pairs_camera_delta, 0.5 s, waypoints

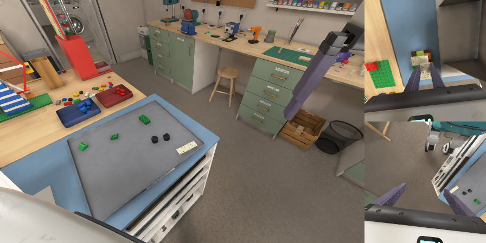R 269 -2 257, 0 71 71, -94 -24 24, 128. L -781 266 358, 1 70 71, 70 51 -51, 30. Base. Head 20 45. Camera 1369, 0 -71 -71

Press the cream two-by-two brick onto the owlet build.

R: position x=+0 y=+0 z=+1 rotation rx=+0.0 ry=+0.0 rz=+0.0 | L: position x=-10 y=+10 z=+0 rotation rx=-0.3 ry=-0.3 rz=+0.3 grip=-30 | base forward=+0 left=+0 turn_left=+0.0 | head pan=-0.1 tilt=+0.0
